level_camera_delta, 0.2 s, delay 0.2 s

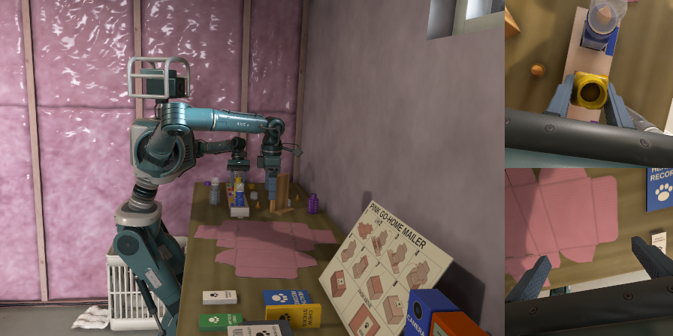R 69 342 1271, 0 100 0, 6 0 -100, 110. L -51 488 1907, 4 91 -42, -99 -1 -11, 39. Base. Camera 1424, 1 21 98, 100 -4 0

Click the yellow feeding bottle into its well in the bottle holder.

R500500500 L501514502500500500491 B500500500
